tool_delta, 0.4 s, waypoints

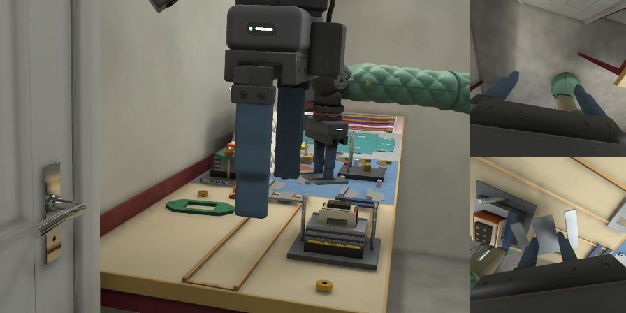R 209 288 1310, 0 100 0, -34 0 94, 38. L 32 101 432, 0 100 0, 27 0 96, 110. Base. Camera 422, 1 19 98, 100 -4 0

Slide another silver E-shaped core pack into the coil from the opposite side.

R491446511501500420490 L500500500 B500500500
